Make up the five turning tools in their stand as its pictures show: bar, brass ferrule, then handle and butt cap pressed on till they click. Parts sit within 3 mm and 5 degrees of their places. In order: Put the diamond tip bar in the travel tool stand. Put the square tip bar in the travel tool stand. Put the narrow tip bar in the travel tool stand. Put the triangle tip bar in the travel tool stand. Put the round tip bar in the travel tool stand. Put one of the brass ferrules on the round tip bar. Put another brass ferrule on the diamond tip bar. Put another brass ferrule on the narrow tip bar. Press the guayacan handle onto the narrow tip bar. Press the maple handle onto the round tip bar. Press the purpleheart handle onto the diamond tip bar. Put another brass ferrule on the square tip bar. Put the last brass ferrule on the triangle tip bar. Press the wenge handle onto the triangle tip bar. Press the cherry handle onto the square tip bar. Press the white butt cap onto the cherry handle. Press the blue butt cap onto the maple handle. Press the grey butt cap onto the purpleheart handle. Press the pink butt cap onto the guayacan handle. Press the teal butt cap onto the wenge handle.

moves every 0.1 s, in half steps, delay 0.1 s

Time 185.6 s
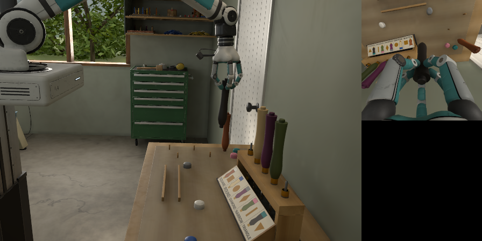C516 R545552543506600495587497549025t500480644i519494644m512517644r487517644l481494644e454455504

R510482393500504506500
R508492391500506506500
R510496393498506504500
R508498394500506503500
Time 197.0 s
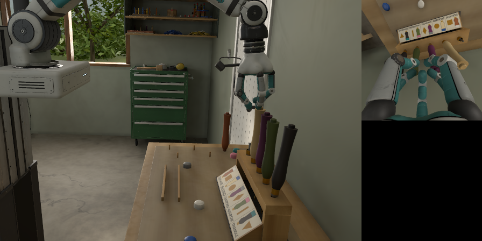C516 R556555483511599496591491540015t500478644i521493644m513518644r503500628l481496642e456451496

Rt500495503i505499502m503504502r482521518l493495504 B499548500
Rt500495502i504499502m503503502r487516510l494496503 B499538500
Rm502502501l496498502 B499526500
B500513500
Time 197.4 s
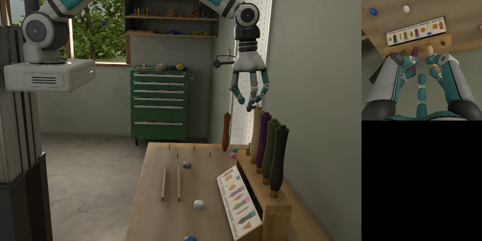C516 R556555500511599496591491540038t500472646i526492646m516522646r485521646l475492646e456451513

Ri501500500r498502501
hold
hold
hold
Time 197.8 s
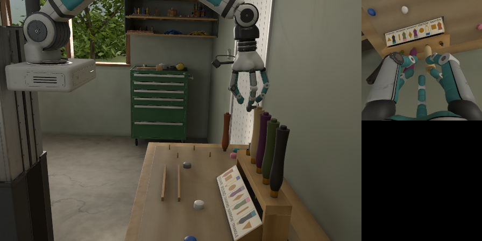C516 R556555499511599496591491540040t500472646i526492646m516523647r483523646l474492646e456451513

hold
hold
hold
hold
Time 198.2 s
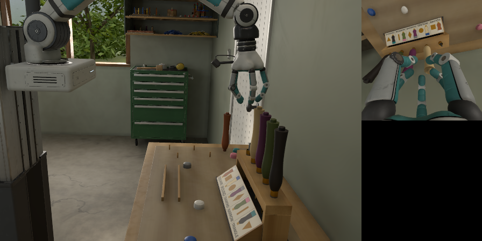C516 R556555500511599496591491540040t500472646i527492646m516523647r483523647l474492646e456451514

hold
hold
hold
R498494513t500497500i503499500m502503500r498502500l496499500
